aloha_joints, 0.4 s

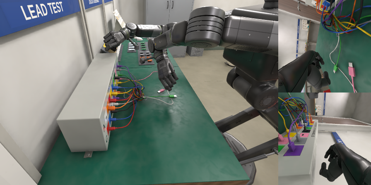R joints 78 37 -64 64 135 -34 -119, 731 -150 184, 83 31 -47, -13 92 37, 6, tips 17 32 106, 18 62 108, 6 43 74, -10 40 66, -21 39 59. L joints 106 -4 -117 76 111 -115 135, 398 45 57, -55 17 -82, -29 -96 0, 14, tips 17 -26 106, 17 -67 107, 6 -43 74, -10 -40 66, -22 -39 60. Torso joints 222. Base. Camera 572 622 431, -2 -83 -56, -100 4 -2
[1.850, -0.078, -2.046, 1.318, 1.940, -2.010, 2.357, 0.14, 0.017, -0.026, 0.106, 0.017, -0.067, 0.107, 0.006, -0.043, 0.074, -0.010, -0.040, 0.066, -0.022, -0.039, 0.060, 1.369, 0.647, -1.121, 1.119, 2.355, -0.601, -2.076, 0.07, 0.017, 0.032, 0.106, 0.018, 0.062, 0.108, 0.006, 0.043, 0.074, -0.010, 0.040, 0.066, -0.021, 0.039, 0.059, 0.222, 0.000, 0.000, 0.000]

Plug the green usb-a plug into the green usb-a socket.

[1.807, -0.036, -2.047, 1.259, 2.049, -2.000, 2.515, 0.15, 0.017, -0.027, 0.106, 0.017, -0.067, 0.107, 0.007, -0.044, 0.074, -0.010, -0.040, 0.066, -0.021, -0.039, 0.059, 1.371, 0.648, -1.121, 1.121, 2.354, -0.601, -2.074, 0.06, 0.017, 0.031, 0.107, 0.018, 0.062, 0.108, 0.006, 0.043, 0.073, -0.010, 0.040, 0.066, -0.021, 0.039, 0.059, 0.221, 0.000, 0.000, 0.000]
